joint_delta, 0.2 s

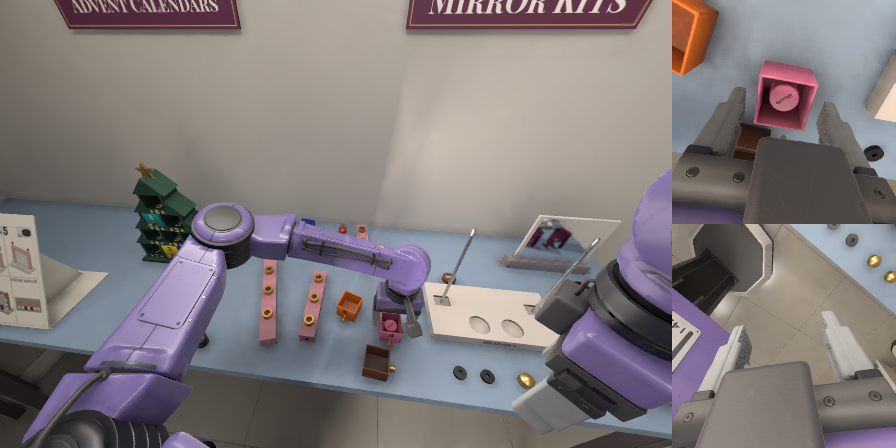R joints 155 48 70 124 -1 -115 48, 300 -136 1184, 0 0 -100, 87 -50 0, 72. L joints 100 21 73 96 -58 -90 115, 482 26 906, 4 1 -100, 26 -97 0, 72. Torso joints 741. Base. Camera 130 33 1469, 72 30 -62, 38 -93 0

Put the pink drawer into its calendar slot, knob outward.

L527494470566409529577499 B500500500
